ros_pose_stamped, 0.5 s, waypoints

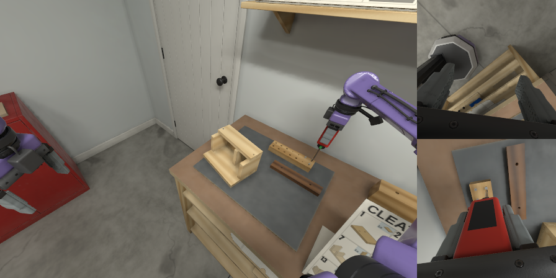R 471 -602 216, -1 0 -100, -52 85 0, 46. L 422 280 321, 0 0 -100, 93 -37 0, 88. Base. Head -15 43. Camera 131 -23 656, 70 -19 -68, -27 -96 0
right_pose: {position: {x: 0.4708, y: -0.6018, z: 0.2161}, orientation: {x: 0.270, y: -0.963, z: 0.000, w: 0.003}}
right_gripper: {position: 0.0461}
left_pose: {position: {x: 0.4219, y: 0.2800, z: 0.3214}, orientation: {x: -0.827, y: -0.562, z: 0.000, w: 0.000}}
left_gripper: {position: 0.0885}
base: {forward: 0.0000, left: 0.0000, turn_left: 0.000}
head: {pan: -0.270, tilt: 0.750}

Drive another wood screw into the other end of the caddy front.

right_pose: {position: {x: 0.4707, y: -0.6024, z: 0.2110}, orientation: {x: 0.269, y: -0.963, z: 0.001, w: 0.002}}
right_gripper: {position: 0.0364}
left_pose: {position: {x: 0.4208, y: 0.2807, z: 0.3218}, orientation: {x: -0.829, y: -0.560, z: -0.002, w: -0.001}}
base: {forward: 0.0000, left: 0.0000, turn_left: -0.001}
